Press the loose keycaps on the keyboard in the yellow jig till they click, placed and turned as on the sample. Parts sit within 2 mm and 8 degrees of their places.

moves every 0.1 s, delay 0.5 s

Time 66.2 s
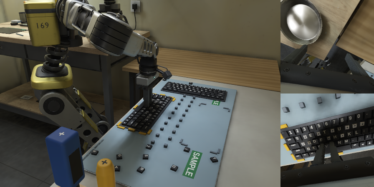C526 R505609453500600500457500410026e479529391 L455558601500600500598500479110e393518634

hold
hold
hold
R500503500
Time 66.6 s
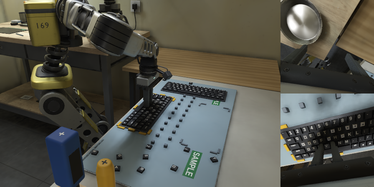C526 R505609453500600500457500410021e479528391 L455558601500600500598500479110e393518634

R499508500
R499509500
R499507500
hold
hold
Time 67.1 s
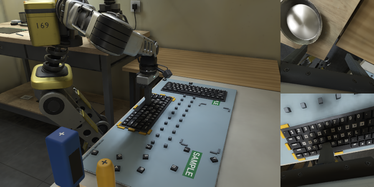C526 R505609453500600500457500410000e479528391 L455558601500600500598500479110e393518634

R500499500
R499492498501501500518
R496490486501505500500
R491493471500510500500
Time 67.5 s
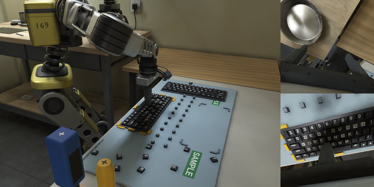C526 R505609453500600499457500410000e480529391 L455558601500600500598500479110e393518634

R487497458500515500500
R484499449500519500500
R483500445500520500500e441484486
R483500444500520500500e442485492
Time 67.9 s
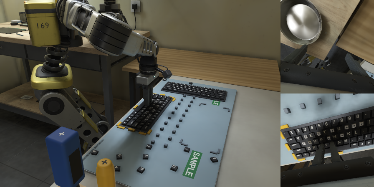C526 R504607451500600500454500411018e476527389 L455558601500600500598500479110e393519634

R483500445500521500500e448487498
R483501444499521501500e454488501
R484501444500520500500
R483500445500520500500
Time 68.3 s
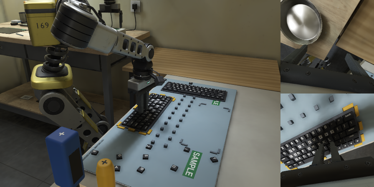C526 R497606430500600500432500426018e453520382 L455558601500600500598500479110e393519634

R483500445499520500500
R484500446499519500500e477496506
R487503455500516500500e483502504
R490505467500512500500
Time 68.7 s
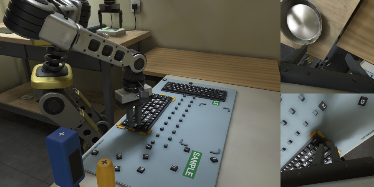C526 R490606405500600500413500451018e432515382 L455558601500600500598500479110e393518634

R494504482500507501500
R498502494
R500501500499500500500
hold
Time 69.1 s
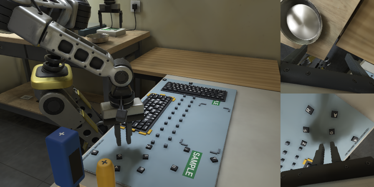C526 R482607381500600500402500479018e422513384 L455558601500600500598500479110e393519634

hold
R501504500
R501508500500499500500
R500509500
